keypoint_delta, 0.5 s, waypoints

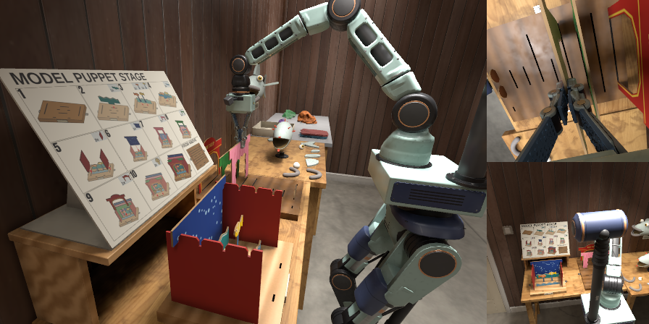R -2 260 967, 2 100 -1, -96 2 27, 3. Base. Camera 448, 1 33 94, 100 -3 0

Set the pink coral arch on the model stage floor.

R510375352495500501503500499
